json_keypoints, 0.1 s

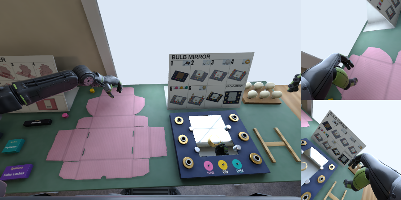R 357 -483 303, -1 1 -100, 98 19 -1, 45, tips 15 17 124, 24 77 125, 6 77 125, -10 40 66, -21 39 59. L 562 191 82, 1 0 -100, -83 56 -1, 34, tips 15 -22 125, 24 -71 125, 7 -71 125, -10 -40 66, -21 -39 60. Base. Head 0 52. Camera 97 -1 609, 62 0 -79, 0 -100 0
{"right": {"points": [357.8, -484.3, 423.2, 325.0, -489.7, 303.4, 388.8, -477.2, 303.0], "thumb": [15.3, 16.8, 124.2], "index": [23.5, 76.8, 125.4], "middle": [6.2, 76.7, 125.1], "ring": [-9.9, 40.4, 65.6], "little": [-21.3, 38.8, 59.3]}, "left": {"points": [561.1, 191.0, 202.2, 539.3, 205.8, 82.1, 584.1, 175.8, 82.4], "thumb": [15.2, -22.3, 124.6], "index": [23.7, -71.3, 125.2], "middle": [6.6, -71.1, 124.9], "ring": [-9.6, -40.2, 66.1], "little": [-21.4, -39.3, 60.0]}, "base": [0.0, 0.0, 0.000], "head": [0.000, 0.902]}

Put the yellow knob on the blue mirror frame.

{"right": {"points": [357.9, -483.8, 423.4, 325.0, -489.4, 303.6, 388.8, -476.8, 303.2], "thumb": [15.4, 16.7, 124.2], "index": [23.6, 76.7, 125.3], "middle": [6.3, 77.0, 125.1], "ring": [-10.0, 40.3, 66.0], "little": [-21.0, 38.9, 59.4]}, "left": {"points": [585.0, 246.1, 200.2, 561.3, 257.5, 80.1, 609.9, 234.6, 80.4], "thumb": [15.3, -22.7, 123.8], "index": [23.6, -71.4, 125.2], "middle": [6.6, -71.3, 124.9], "ring": [-9.6, -40.2, 66.2], "little": [-21.3, -39.3, 60.1]}, "base": [0.1, 0.1, 0.001]}
